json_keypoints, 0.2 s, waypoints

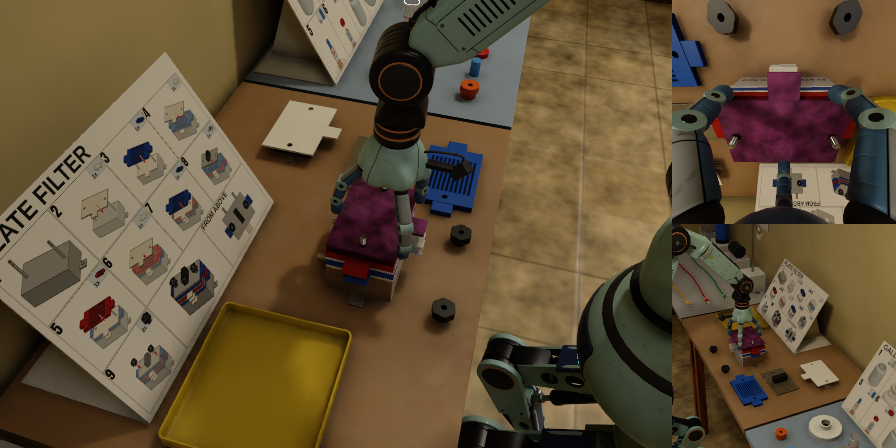R 356 70 100, 1 0 -100, 39 92 0, 124, tips 0 -70 148, 57 29 148, -66 38 146. Camera 176 647 707, 29 -63 -72, -91 -42 0
{"arm": {"points": [355.0, 70.3, 220.2, 328.0, 3.7, 100.2, 384.1, 136.4, 100.3], "thumb": [0.0, -69.9, 147.9], "index": [57.1, 28.9, 147.6], "middle": [-65.9, 38.1, 146.2]}}

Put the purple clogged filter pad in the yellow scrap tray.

{"arm": {"points": [355.2, 70.3, 236.8, 330.8, 10.3, 116.7, 381.3, 129.7, 116.8], "thumb": [0.0, -64.4, 148.8], "index": [47.9, 27.9, 148.1], "middle": [-51.0, 29.3, 149.3]}}
